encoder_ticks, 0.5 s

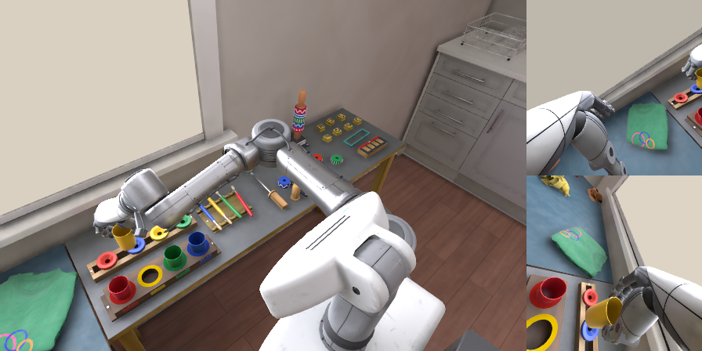R joints 88 32 -77 107 53 -70 49, 644 96 175, 20 -17 -97, 68 73 1, 44, tips 13 20 134, 25 79 135, 7 79 136, -11 47 60. L joints 40 85 -4 124 82 -94 45, 548 423 338, 0 0 -100, -100 0 0, 104, tips 9 10 133, 25 -112 135, 7 -113 135, -11 -113 131. Torso joints 622. Base. Camera 21 223 895, 49 -53 -69, -71 -70 3
3050,2407,1170,3267,2647,1250,2608,44,13,20,134,25,79,135,7,79,136,-11,47,60,2508,3011,2007,3457,2978,983,2561,104,9,10,133,25,-112,135,7,-113,135,-11,-113,131,622,0,0,2048

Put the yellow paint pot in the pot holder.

3014,2363,1115,3390,2546,1080,2870,29,15,31,133,25,75,134,7,74,133,-11,46,61,2501,3009,2007,3460,2973,986,2562,104,9,10,133,25,-112,135,7,-113,135,-11,-113,131,626,0,0,2048
